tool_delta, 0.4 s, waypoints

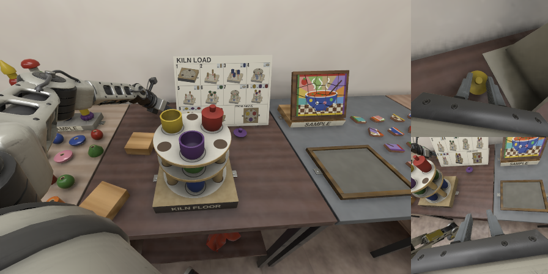R 331 195 135, -21 76 61, 95 0 33, 32. L -181 439 681, 38 71 60, 85 0 -53, 31. Base. Head 32 43. Camera 471, 0 68 74, 100 0 0

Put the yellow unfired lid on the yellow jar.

L500500500500500500478 B500500500 E500499
